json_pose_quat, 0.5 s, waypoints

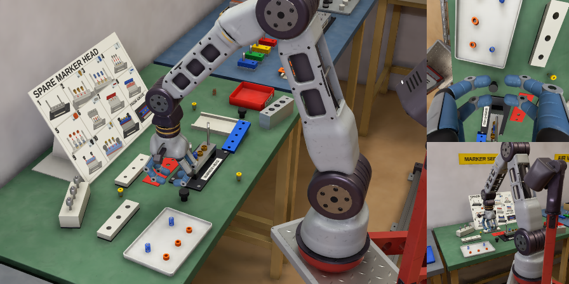R 589 -298 98, -2 0 -100, 78 -62 -1, 20, tips 18 -18 131, 18 18 131, -18 18 131, -18 -18 131. Base. Camera 1003 909 1078, -33 -76 -56, -91 41 0
{"arm": {"position": [0.589, -0.298, 0.098], "rotation": [0.003, -0.900, -0.435, 0.008], "gripper": 0.020, "thumb": [0.018, -0.018, 0.131], "index": [0.018, 0.018, 0.131], "middle": [-0.018, 0.018, 0.131], "ring": [-0.018, -0.018, 0.131]}, "base": [0.000, 0.000, 0.000]}

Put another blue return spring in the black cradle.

{"arm": {"position": [0.684, -0.189, 0.042], "rotation": [0.003, -0.947, -0.322, 0.005], "gripper": 0.019, "middle": [-0.018, 0.017, 0.131], "ring": [-0.018, -0.017, 0.131]}}
